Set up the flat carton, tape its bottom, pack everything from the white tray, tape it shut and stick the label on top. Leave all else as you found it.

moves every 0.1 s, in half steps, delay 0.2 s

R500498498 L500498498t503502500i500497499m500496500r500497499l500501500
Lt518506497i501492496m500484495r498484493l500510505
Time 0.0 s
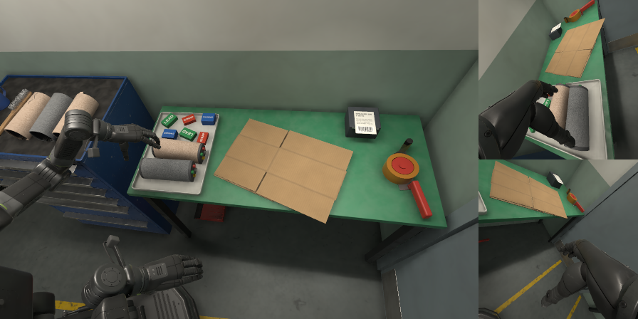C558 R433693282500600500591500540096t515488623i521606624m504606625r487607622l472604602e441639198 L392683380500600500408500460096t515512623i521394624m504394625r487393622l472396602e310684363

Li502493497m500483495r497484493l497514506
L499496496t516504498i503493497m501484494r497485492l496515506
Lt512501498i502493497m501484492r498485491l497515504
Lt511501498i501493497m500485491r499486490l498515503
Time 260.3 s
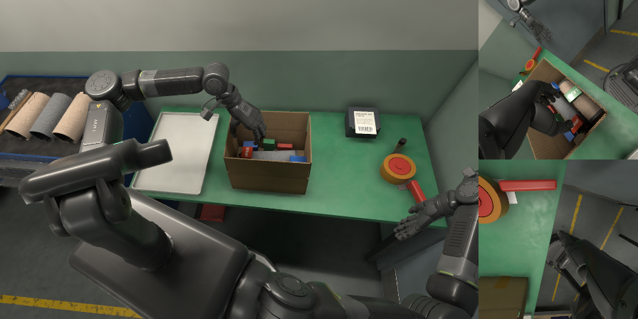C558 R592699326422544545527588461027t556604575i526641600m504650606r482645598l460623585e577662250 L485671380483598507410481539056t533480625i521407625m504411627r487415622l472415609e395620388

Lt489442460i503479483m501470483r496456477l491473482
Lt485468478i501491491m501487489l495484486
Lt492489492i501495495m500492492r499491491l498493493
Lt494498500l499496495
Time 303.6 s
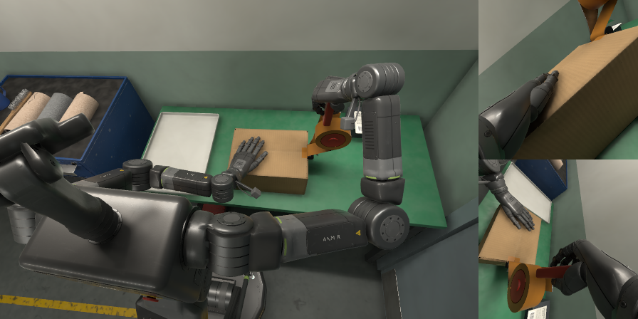C558 R545649381521594526417503556013t509526624i526553623m504556624r489533607l485528579e558649299 L488717378520591536463541417030t556397574i527357597m505347602r483355598l460377585e391685358

R441494509498500490500 Lm500507507
R443494509499500496500 Lt503502502i500502502m500506506
R444494507500500500500 Lt502502502
R452494507 Lt500501502m500506507
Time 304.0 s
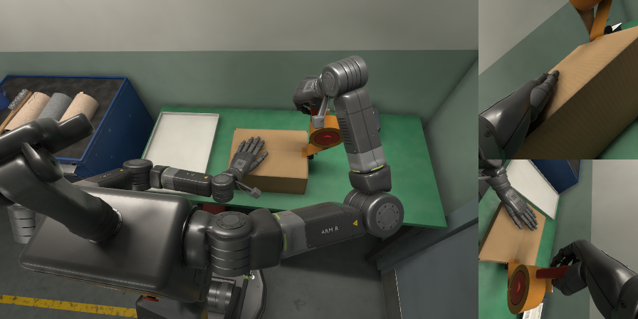C558 R536648383535590525419516556013t509525624i525552623m504556624r489533607l485528579e557649305 L488717378520591536463541417030t558397574i527357597m504347602r482355597l460377585e391685358

R464494505 Lt498501502
R474498505500500512500 Li500501502m500507507
Lt498499500r500506506
Rt508538484i494484492r499495495l502501498 Lt499498499
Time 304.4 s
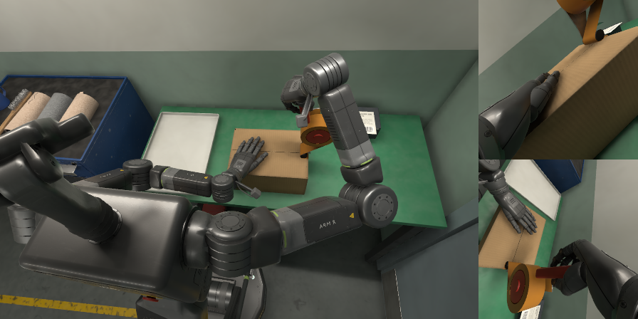C558 R529647384537590525419518556013t510527624i526553623m504556623r489533607l486528579e555649310 L488717378520591536463541417032t557398576i527357597m505346601r483355597l460377585e391685358

Rr499494494 Li499501501
Ri493484492r498494493 Li499502502r500506507
R498506500r499495494 L496504499t501500499r500506507
L496490499t501500499i500502501m500508508
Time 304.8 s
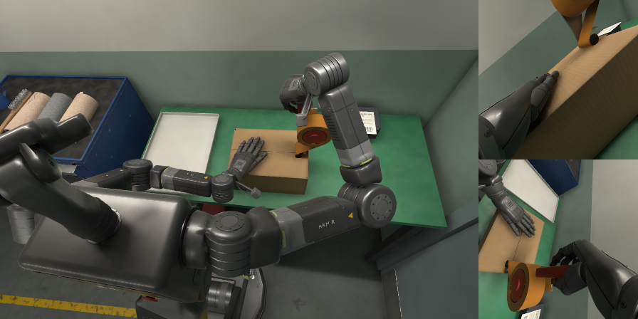C558 R528647384535590525419516556013t510527624i527553623m504556623r489531605l486529578e555649310 L488717378519591536462541417030t556396575i527356596m504346601r482355597l460377585e391685358

Ri491484492 L492470491491504506500i500502502
L487450474487514509500
L480444457482526514500t499500500i500499499m500505505r500502502e485476527
L475454446479536518500m500496497r500496496e479474530
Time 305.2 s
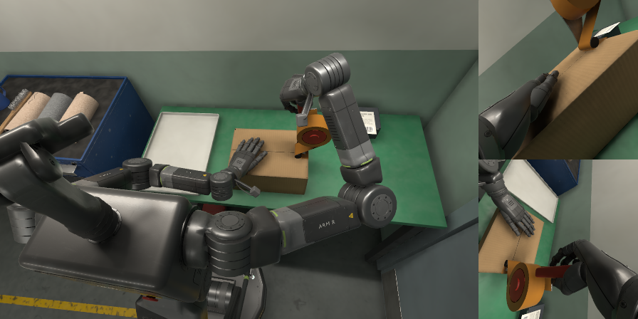C558 R528647384534591525419515556013t511527624i525554624m504555623r488529602l486529578e555649310 L487713377518593533460537416026t556396574i526358598m504352607r482360602l460377585e391685359

Ri498480490 L472468438479540520500m500494494r500495495e479476526
L472474436479542520500i500499499m500494493r500496495e482480522
L472482438479540518500m500497496e485482517
Ri500477489 L475498446481536518500m500498498
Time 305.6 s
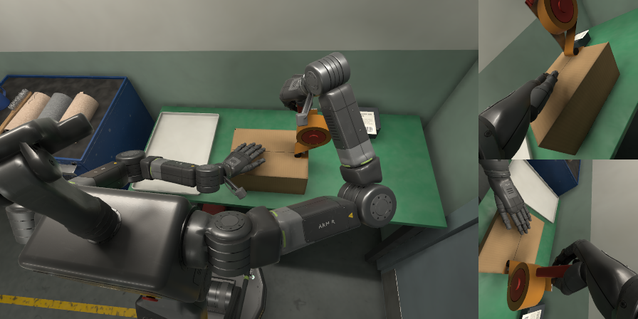C558 R528647384534591524419515556014t510527624i520556624m504555623r488529602l486529578e555649310 L482706365513598517437521425028t555396574i526357597m504349605r482356599l460377585e387680364

L482514461486526513500r500499499
L492528479
L497534493
L498526500
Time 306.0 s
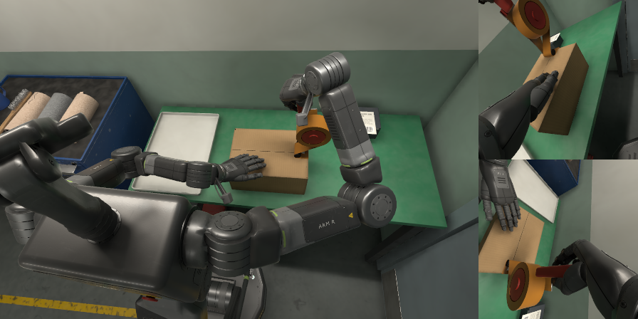C558 R528647384534591525419515556014t511527624i522556624m504555623r488529602l486529578e555649310 L478706355504600504420506440030t555396574i526356597m504346602r482355597l460377585e385678367

L498518500
Lm500503504
Rr499496496 Lm500504505
Rr499495494 L498508502495500505500i501501502m501505506r500502502
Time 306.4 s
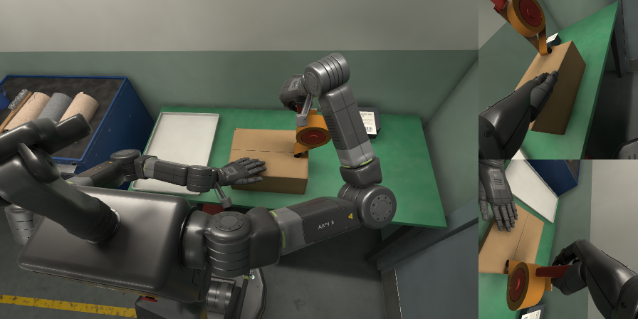C558 R528647384534591525419515556014t511527624i522556624m504555623r488529602l486529578e555649310 L478710354506600505420508440032t555396574i526356596m504343598r482354596l460377585e383680365

Rr498494492 Li501502502m501506507
hold
R498506500 Li501500500m501506508
R490506500 Li500501502m501507508r500502502
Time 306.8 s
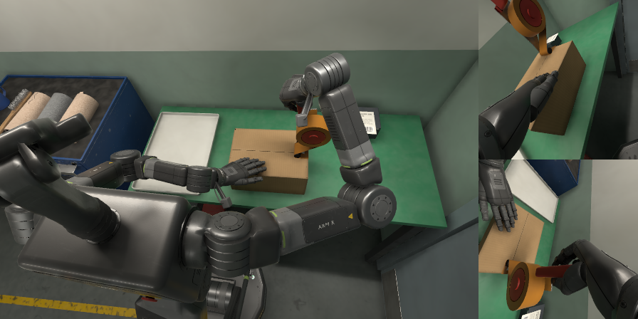C558 R528647384534591525419515556014t511527624i522556624m504555623r487527599l486529578e555649309 L478709354507600505420508440031t555396574i527356596m504344598r482355597l460377585e383680365

R479506498 Li500502502
R458506496 L496510503m501508509
R442506495 Li500503502r501502503
R425506500 Li500501501m501509509r501502503
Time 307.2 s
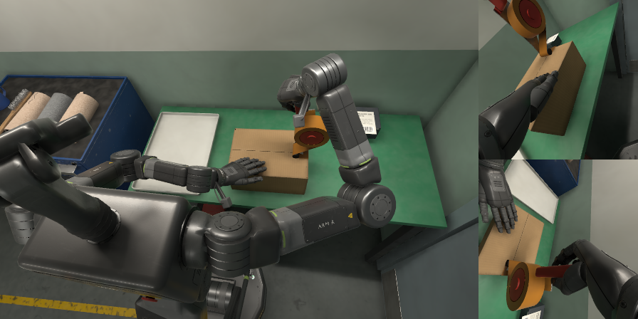C558 R526647383534591525419515556014t511527624i522556624m504555623r487526598l486529578e555649310 L478709354507600505421509440031t555396574i527356597m504344599r482355597l460377585e383680365

R416506506 Li500502502
R412506511e478502547 Li500501502m501509510r500502502
R412506511e484490542
R412506511e480490545 Li499501502
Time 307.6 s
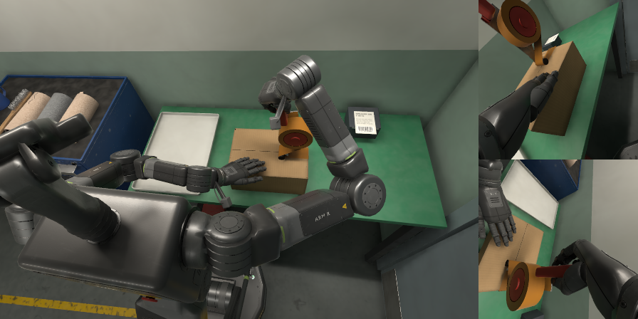C558 R512647383534591525419515556014t511527624i522556624m504555623r487526598l486529578e552650317 L478709354507600505420509440030t555396574i527357597m505345599r483355598l460377585e383680365

R412506511e473496550 Li499501501m500510511
R412506511e471488550
R412506511500500500500e472484548 Li499500500m500511511r500501501
R412506509 Li499500500
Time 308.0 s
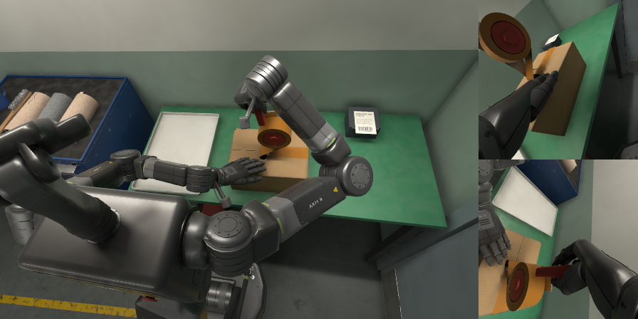C558 R495647385534591525419515556014t511527624i522556624m504555623r487526598l486529578e547648327 L478709354507600506420509440030t555396574i527357598m504345600r483356598l460377585e383680365

R412506509 Lm501511511
R412506509e459484551 Lm501512512
R414506510e464476544
R417506512500500500500 Li500501500r500500501
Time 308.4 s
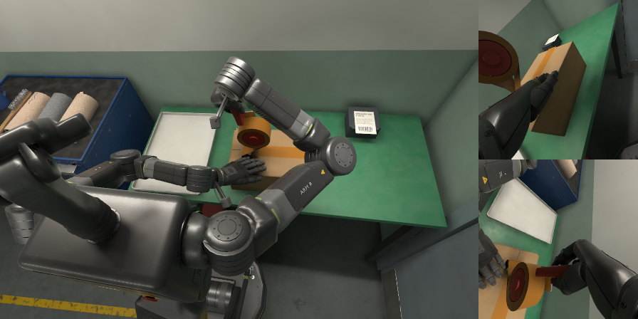C558 R479647387535590525419516556014t511527624i522556624m504555623r487526598l486529578e540644338 L478709354507600506420509440030t555396574i526357597m504345600r483356598l460377585e383680365

R415506514497500494500e447470551
R401508525490498481500e421436566 L496512499m500513513
R389510535486496468500e395400571 Li500502502r500500499
R385516536485498456500e374390567 Li500500501r500501500
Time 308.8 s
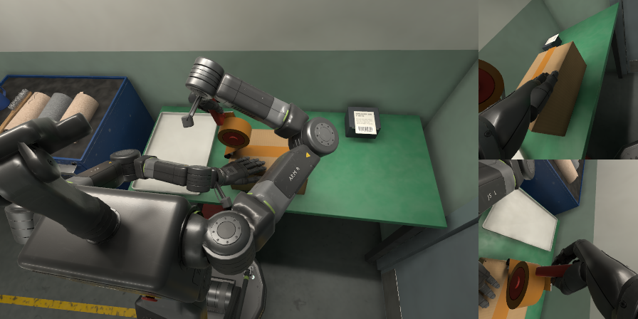C558 R462648390537590523419519556013t512528624i522557625m504555623r487525597l486529578e530639349 L478709354507600506420509440030t555396574i526357597m505345600r483355598l460377585e383680365

R391526529489498453500e363400551 Li500501502e504496499
R404542518491500451500e360418535 Li500499499m500513513
R410550511493500451500e352444524 Lr499499498
R418554509495500452500e348470515
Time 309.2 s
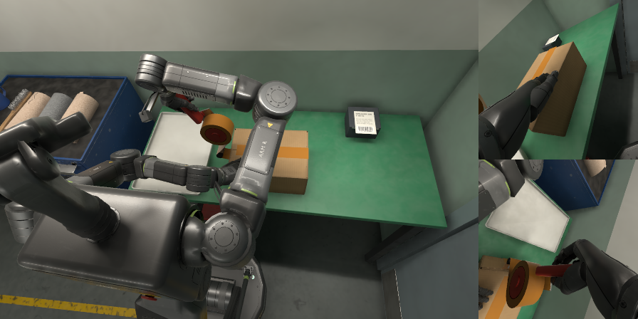C558 R442652396561578515428547551013t512528624i522557625m504556623r487525596l486529578e507620361 L478709355508600506420509440029t555396574i526358598m505346601r483356599l460377585e383680365

R422552509495498454500e352498506 Lm500514513r499499498
R442538505495500464500e385508497 Lr499499497
R462524501497500476500e422512495 Lm499514513r499499497
R484510499e458504496 Lr499498496
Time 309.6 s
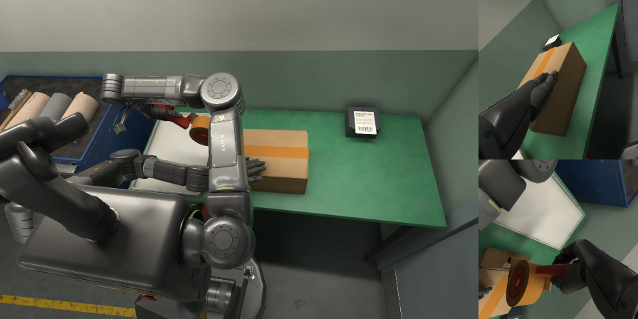C558 R426662399582556512446569548013t513529624i522558625m504556623r487524596l486529578e478612365 L478709355507600506420509440030t555396574i526357597m505346601r483356599l460377585e383680366

Rr499497495 Lm499514514r499499496
R502496498500500498500r499496493 Lr498498495
Rr499495493 Lm499515515r499498495
Rr499496494 Lr500499499
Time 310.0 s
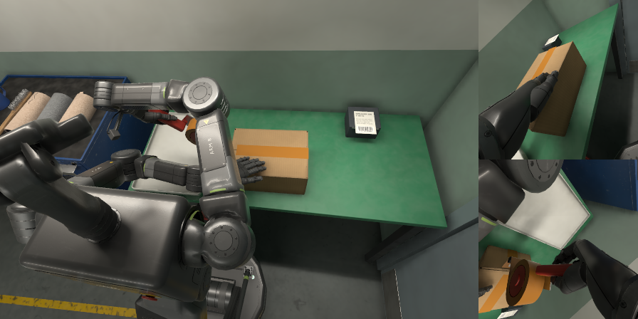C558 R423665399586550511451573548013t513529624i522558625m504556623r486524594l486529578e467614364 L478709355508600506420509441030t555396574i526357597m505345600r482355597l460377585e383681366

R506492497500498500500 Lr501500502
R515484495501496504500r499497495
R533468492501494514500 Lr501502503
R551448488503492524500
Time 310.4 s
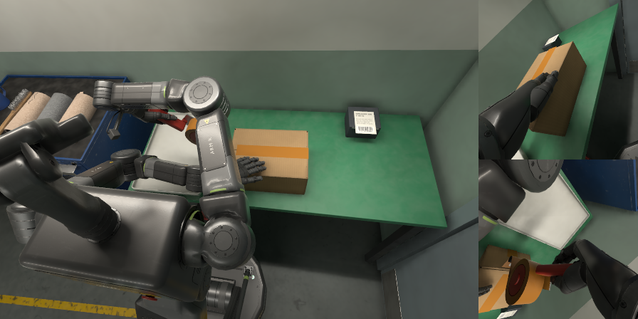C558 R423664399585551512450572548013t514529624i522558625m504556623r486522591l486529578e468614364 L478709355508600505420509441030t555396574i526357597m505346601r482354595l460377585e383681366

R566434485504492532500 Lr500501501
R574430482505490536500 Lm499516515
R580436481503492536500
R588450483502496534500 Lm499516515
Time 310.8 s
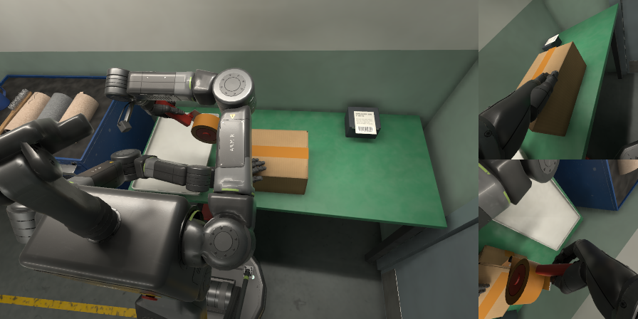C558 R433655397574565518435560546013t514529624i522558625m504556623r486521591l486529578e485610364 L478709355508600505420509441030t555396574i526357597m505346601r483355598l460377585e383681366

R593466486502500532500 Lm499516515
R597472486504500532500e635522442
R597474486504500530500
R597476486503500528500 Lm499516515
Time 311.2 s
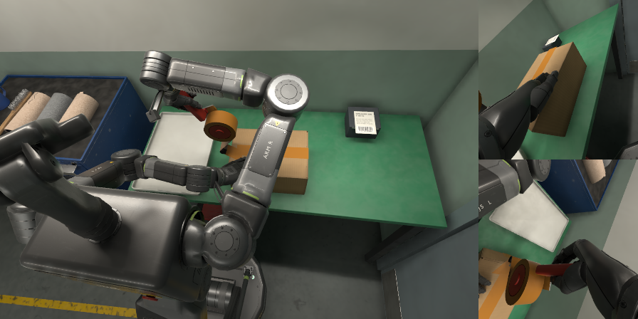C558 R450647394555581522421541546013t514529624i522558625m504556623r486521591l486529577e513611357 L478709355508600506420510440030t555396574i526357597m504346602r482355598l460377585e383681366

R597484486501500526500
R597490486503500524500
R583500488502502520500 Lm500517515
R553512492
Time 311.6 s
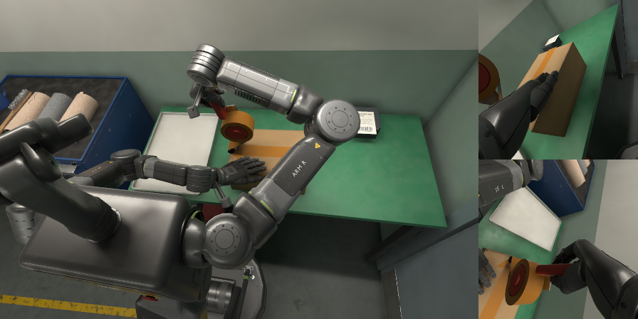C558 R469644391537590525414522546013t514529624i522558625m504556623r486521591l486529577e536618343 L479709354508600506420510440030t555396574i526357597m504346602r482355598l460377585e383680366

R526516495501500504500
R508512499 Lm501516514
R500504500500500500500
hold
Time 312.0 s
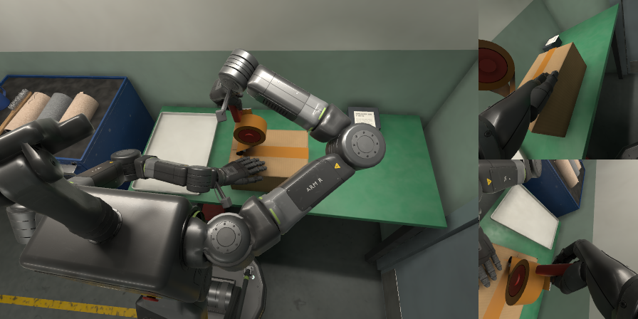C558 R479647390530592526413515547013t513529624i522558625m504556623r486521591l486529577e547624331 L479709354508600506420510440029t555396574i526357597m504347602r482355598l460377585e383680366

R500502500
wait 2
R494502499
R488502500
R476504503
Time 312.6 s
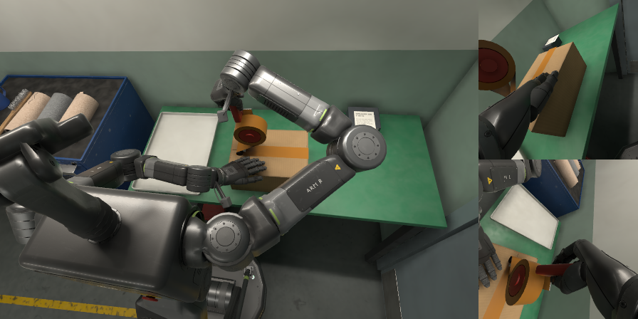C558 R480647390529592526413514547013t513529624i522558625m504556623r486521590l486529577e548625330 L479709355508600506420510440029t555396574i526357597m504347601r482355598l460377585e383680366

R464504505 Lm501517515
R454504505
R448504506500500498500e474492533
R436506508499500492500e460482546
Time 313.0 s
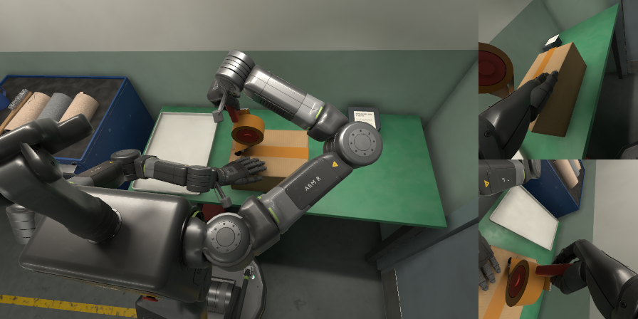C558 R476647390530592526413515547013t513528624i522558625m504555623r486521590l486529577e546624333 L479709354508600506420510440029t555396574i526357597m504347602r482355598l460377585e383680366

R423508511497500484500e441474562 Lm501517516
R403510516494500471500e404462583
R390504519494500458500e367446593
R387514517493500452500
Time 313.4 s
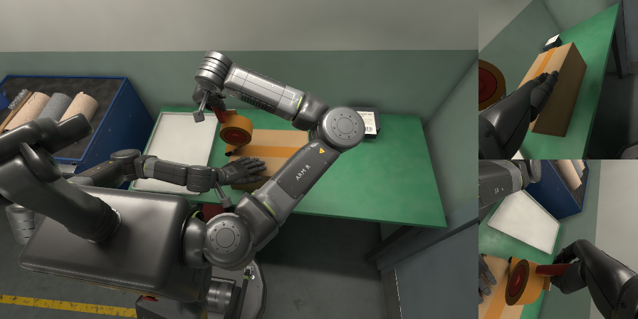C558 R465648392534591524414520547013t513529624i522558625m504556623r486521590l486529577e537621342 L479709355508600506420510440029t555396574i526357597m504347602r482355598l460377585e383680366

R393526514493500451500
R405540512493500451500
R410550509494498448500
R416552508495498450500 Lm499517516
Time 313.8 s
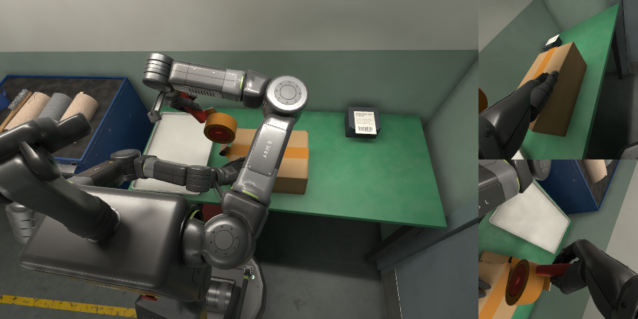C558 R445651396559578520424546545013t513529624i522558625m504556623r486521590l486529577e509612359 L478709355508600506420510440030t555396574i526357597m505346602r482355598l460377585e383680366

R422550507495500454500
R440538505495500464500
R462524501497498476500 Lm499516515
R484510499 Lm499516515
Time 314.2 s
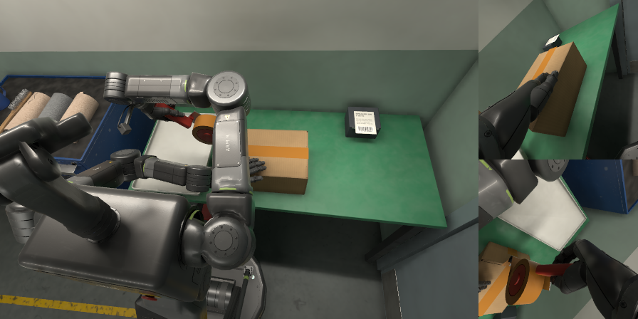C558 R429661398582555517443571542013t514529624i522559625m504556623r486521590l486529577e478613365 L478709355508600506420510440030t555396574i526357597m505346602r482355598l460377585e383680366

hold
Lm498516515
R502496498500500498500
R502496498
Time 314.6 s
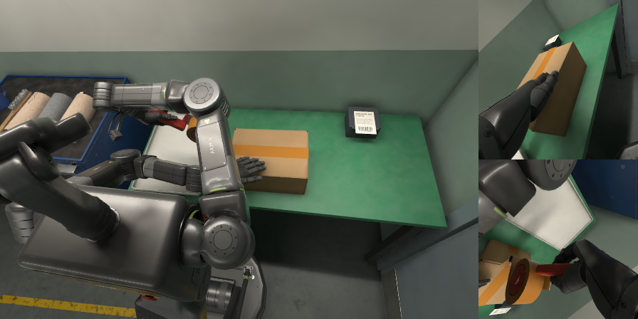C558 R424664398587547516450577541013t514529624i522559625m504556623r486521590l486529577e468615364 L478709355508600506420510440030t555396574i526357597m505346602r482355598l460377585e383680366

R504498497
R509502496 Lm499516514
R517508493
R527512491e527496501 Lm499517514
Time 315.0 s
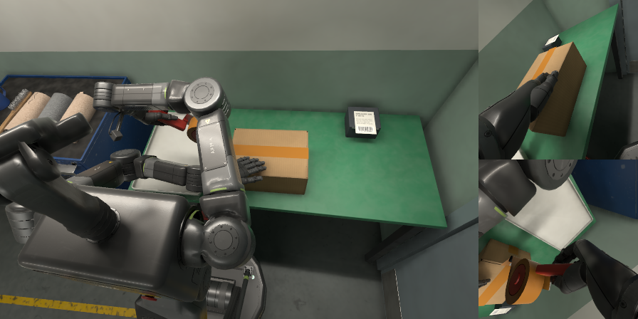C558 R424665398587547517450577541013t514529624i522559625m504556623r486521590l486529577e468615364 L478709355508600506420510441030t555396574i526357597m504346602r482355598l460377585e383680366

R527510491499500492500e516498501 Lm499517515
R517506493498500480500e489502498
R503502495497500472500e462504495
R497504496496500468500 Lm499517515
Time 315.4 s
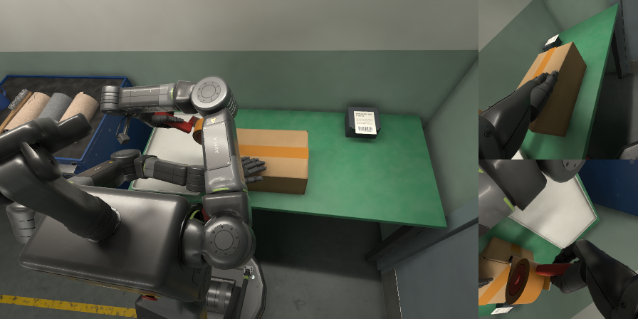C558 R429667397588545517452578540013t514529624i522559625m504556623r486521590l486529577e472615365 L478709355508600506420509441029t555396574i526357597m504347601r482355598l460377585e383680366

R500502498496502470500e454518494 Lm499517516
R502500500497502476500r499498496 Lm498519517
R506500499497500482500t501531485r499497494e482518501 Lm498519517
Rr499497493 Lm498519517
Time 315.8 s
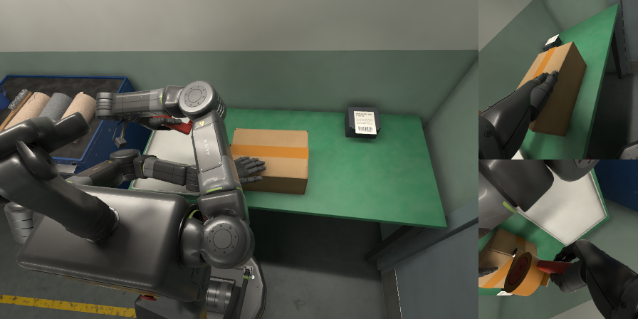C558 R427668397593532516465585539012t517534623i523565627m504556623r485520589l485528578e465616364 L478709355508600505420509441030t555396574i526357597m505346601r482355598l460377585e383680366

Rr499497493
Rt500529486i497467486m500497499r499497493
Rr499497493
hold
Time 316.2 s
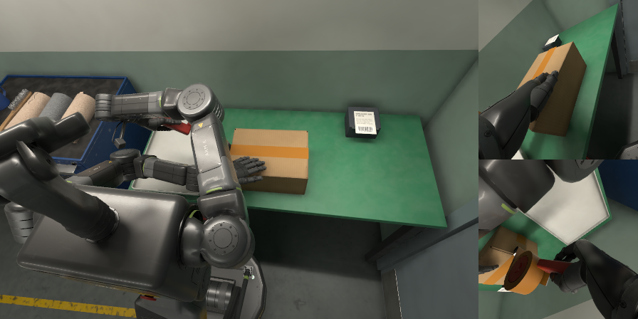C558 R427668397594530516466586538012t517534623i523566627m504556623r485519586l485528577e463619364 L478709355508600506420509441030t555396574i526357597m505346601r482355598l460377585e383680366

R510500498
R510506498500502492500 Lm498519517
R509520496
R509530496499500494500e500530502
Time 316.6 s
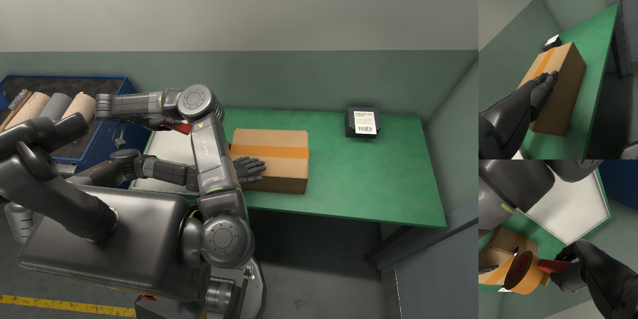C558 R427668397594530516466586538012t517534623i521566627m503556624r485519586l485528577e463619364 L478709355508600506420509441030t555396574i526357597m505346601r482355598l460377585e383680366

R509538496e503546504
R510536498499500494500
R518514497501502508500 Lm498518517
R528478497503502524500e569480507 Lm498519517
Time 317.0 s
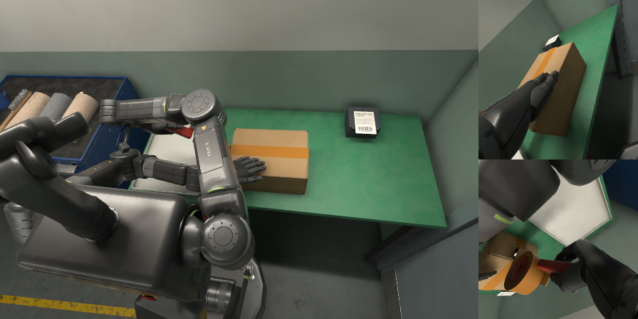C558 R427675397594531516465585539012t517534623i521566627m503556624r485519586l485528577e464624365 L478709355508600506420510441029t555396574i526357597m504347602r482355598l460377585e383680366

R538448495503500538500e599460506
R540426494504496542500e610442499 Lm498518516
R546402493502492540500e615418484 Lm498518516
R551384490499488535500e615422474
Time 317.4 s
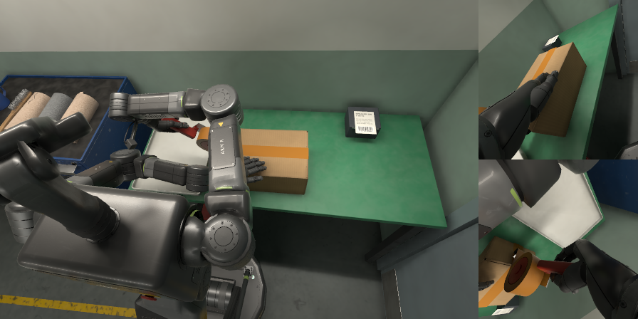C558 R432671396586549517449576541012t517533623i521565627m503556624r485519585l485528577e476623366 L478709355508600506420510441029t555396574i526357597m504347603r482355598l460377585e383680366

R553372490498486533500e610440467
R553370492498486533500e603460464 Lm499518516
R554376494498486531500e591470462
R550384495497486527500e576476463 Lm500518515
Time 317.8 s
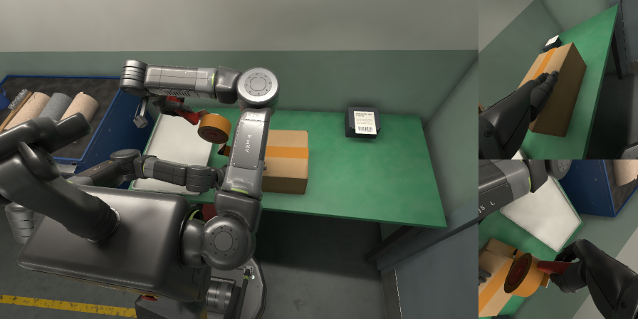C558 R442649395568569524427559535012t516533623i521564626m503555623r485519585l485528577e498609362 L478709355508600506420510441029t555396574i526357597m503347602r482355598l460377585e383680366

R538412495498490521500e554484471
R524440497498494513500e531490482 Lm500517515
R508468499499498504500e515494491
Re506498497 Lm500517515
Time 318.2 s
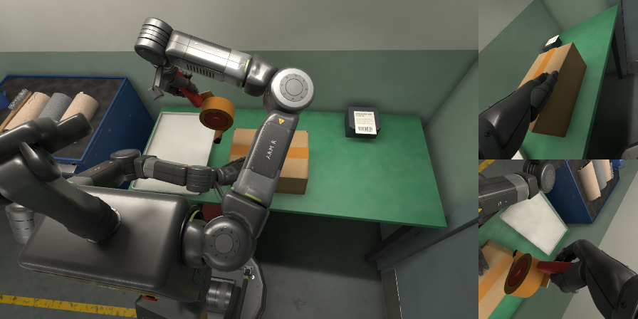C558 R451630394551581529415544528012t516533623i521564626m503555623r485519585l485528577e514605355 L479709355508600506420510441029t555396574i526357597m503347602r482355598l460377585e383680366

R496496499500500498500
Lm500517515
hold
R500496498500500500500
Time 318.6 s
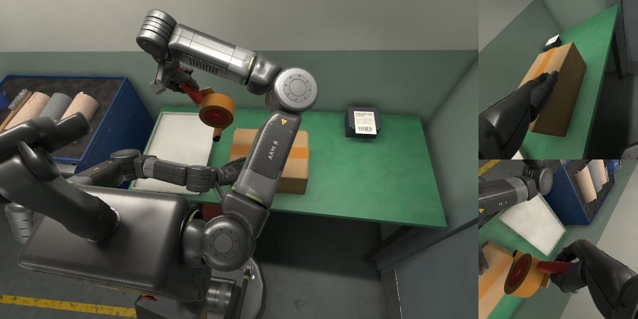C558 R451628395550582529414543527012t516533623i521564626m503555623r485519585l485528577e515604354 L478709355508600506420510441029t555396574i526357597m504347602r482355598l460377585e383680366

hold
R508498500498506500500 Lm500517515
R521502502498514502500 L496510499
R542506508497528507500 L496508499
R559510511498540511500 L495504497
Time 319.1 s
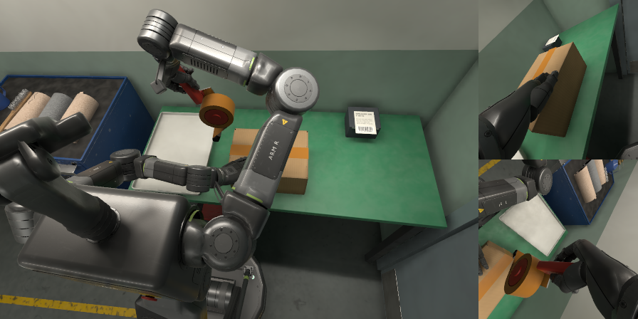C558 R452628395550582528414542528012t516533623i521564626m503555623r485519585l485528577e516604354 L478709355508600506420510440029t555396574i526357597m504347602r482355598l460377585e383680366

R572510515498548511500 L495502497m500516515
R576510514498550511500 L495500497
R578508514498550513500 L493498497
R576508512498550513500e549512466 L493496497m500514512
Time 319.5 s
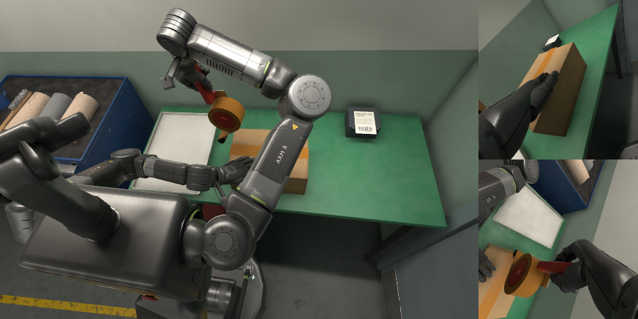C558 R463631397549586515421537548012t516533623i521564626m503555623r485519585l485528577e523607350 L479708355507600505420509440029t555396574i526357597m504348604r482355598l460377585e383679366

R574504512500550512500e544508465 L493494497m500514512
R574502514502550512500 L495494497
R576502514502550512500 L495494497
R576502512502550512500 L495492497m499509508
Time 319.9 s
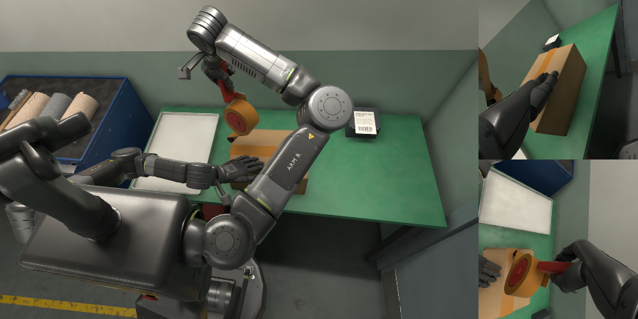C558 R478633399543590498438531573012t516532623i521563626m503555623r485519585l485528576e533610344 L478707355506600504420507440027t555396574i526357597m505352608r482355598l460377585e384679366

R576500512503550514500 L496492499m499507506
R576498512503550514500 L496490499m499504503
R575500510503550514500 L498490498m500502501
R575502510502550512500 L498488498m500499499
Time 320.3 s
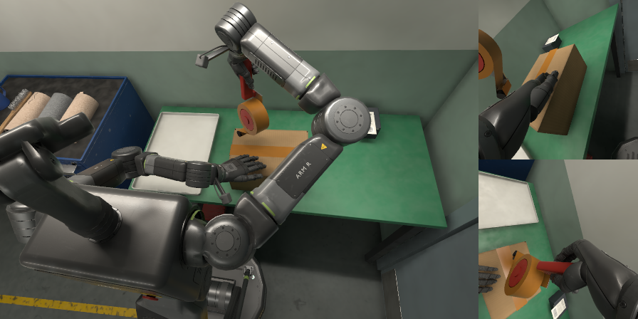C558 R494635401531594487464524590012t516532623i521563626m503555623r485519585l485528576e540613338 L478705354505600504420506440024t555396574i526357597m504357613r482355598l460377585e385678367

R577502510504550511500e526504467 L498486498m500498498
R577502508502550512500 L498486498m500492493
R579504507502550510500 L498486498m500491492
R579508507502552510500 L498488498m500491491
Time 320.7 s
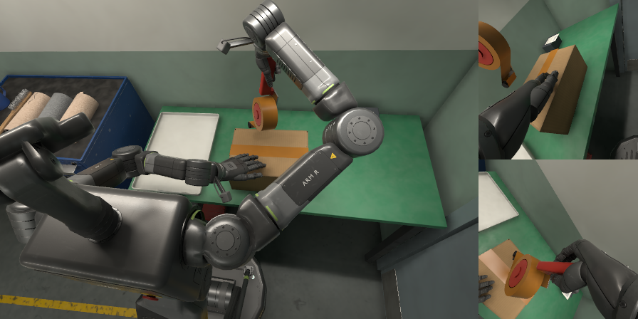C558 R509636404516597481495520598012t515532623i521563626m503555623r485519585l485528576e545615332 L478703355504600503420505440024t555396574i526357597m504357613r482355598l460377585e385677367

R579512507501552508500 L498488498
R578512505501552508500 L498488498
R580516505501552506500 L498486498
R580516503501552504500 L498486498
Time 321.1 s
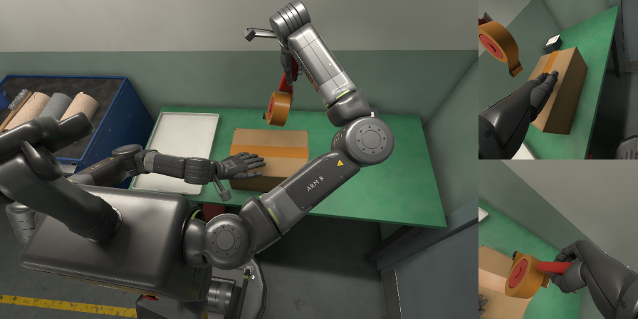C558 R525638405502598479529520594012t515532623i521563626m503555623r485519585l485528576e548616328 L478701354504600503420505440029t555396574i526357597m504347603r482355598l460377585e386677368

R578518503501552504500 L498486498
R578520503503552504500 L498488498
R578522501502550502500e504506491 L498488498
R578522501502552502500e501500496 L498488498
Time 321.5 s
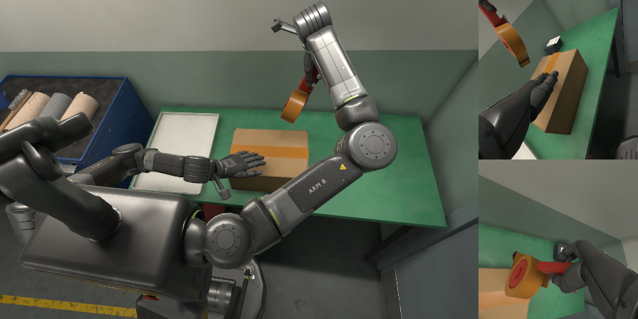C558 R541643407491598481559521578012t515532623i521563626m503555623r485519585l485528576e550618326 L478699354504600503420505440029t555396574i526357597m504347602r482355598l460377585e386676368

R577518500504552501500 L498488498
R575520500506552499500 L498488498
R575522498506552499500 L498486498
R575522498506552499500 L498486498e505488505
